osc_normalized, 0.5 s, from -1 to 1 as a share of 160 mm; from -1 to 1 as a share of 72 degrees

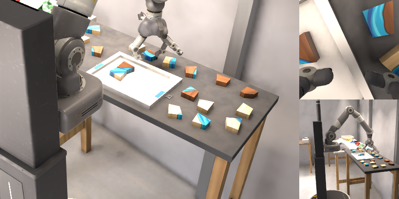R 583 16 63, -1 0 -100, 89 -47 -1, 47, tips 0 -36 158, 30 124 157, 0 34 160, -30 125 157. Base. Camera -679 -729 926, 70 40 -59, 55 -83 9

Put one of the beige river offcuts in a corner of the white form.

[0.519, -0.249, -0.035, 0.001, -0.004, 0.588, 0.37, 0.000, 0.000, 0.000, 0.000, 0.000, 0.000, 0.000, 0.000, 0.000, 0.000, 0.001, -0.006, 0.000, 0.000, 0.000]
